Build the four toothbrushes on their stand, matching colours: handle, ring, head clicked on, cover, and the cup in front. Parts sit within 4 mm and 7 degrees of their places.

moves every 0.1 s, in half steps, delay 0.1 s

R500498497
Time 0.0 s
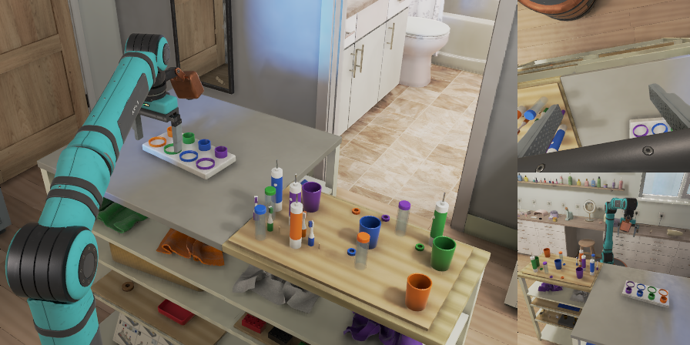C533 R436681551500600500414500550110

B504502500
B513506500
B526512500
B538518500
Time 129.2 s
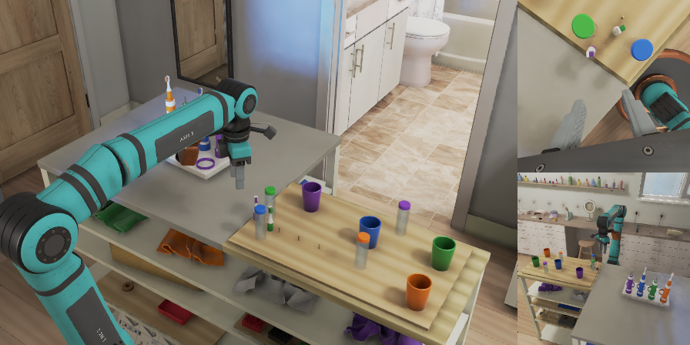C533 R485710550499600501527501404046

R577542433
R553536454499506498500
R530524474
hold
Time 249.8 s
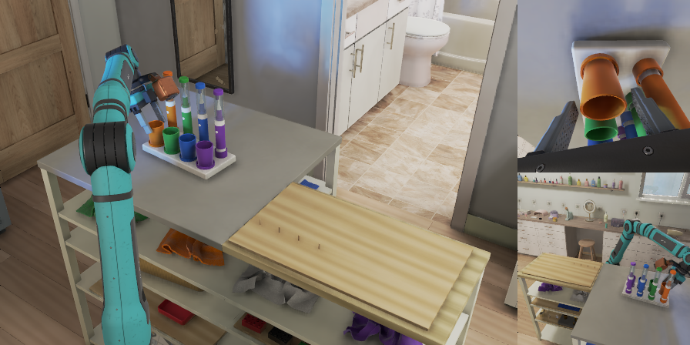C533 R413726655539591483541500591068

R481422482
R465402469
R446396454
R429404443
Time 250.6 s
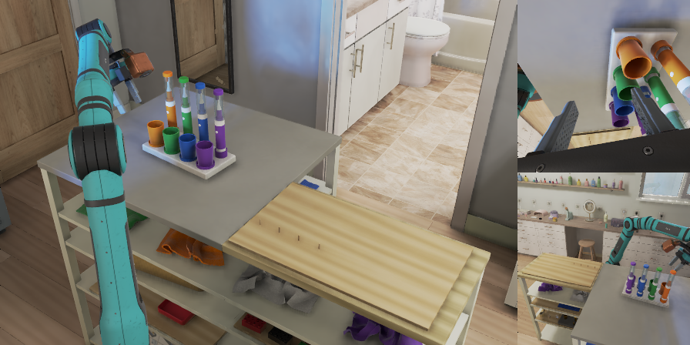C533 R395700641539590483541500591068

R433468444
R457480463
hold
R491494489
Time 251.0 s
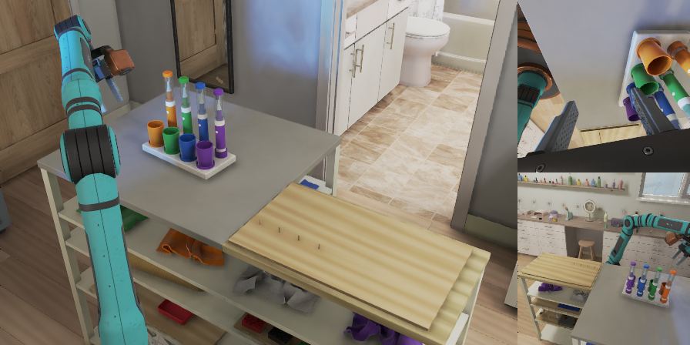C533 R386696634539590483541500591068

hold
hold
hold
hold
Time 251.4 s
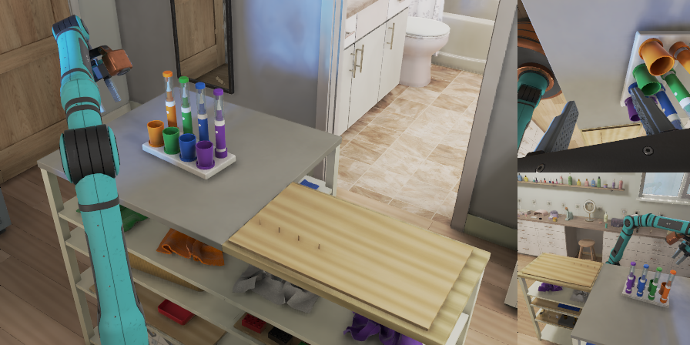C533 R385696634539591483541500591068

hold
hold
hold
hold
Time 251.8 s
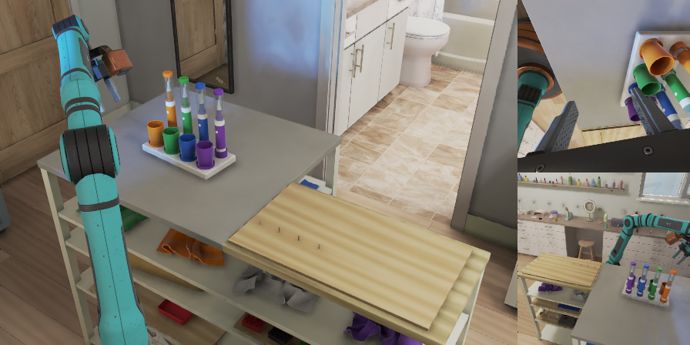C533 R385696634539591483541500591068

hold
hold
hold
hold
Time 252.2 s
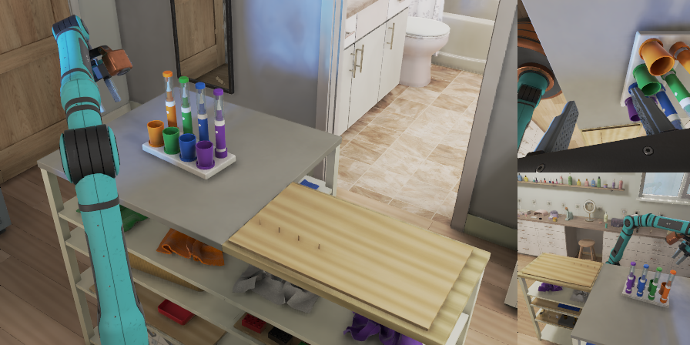C533 R385696634539591483541500591068

done
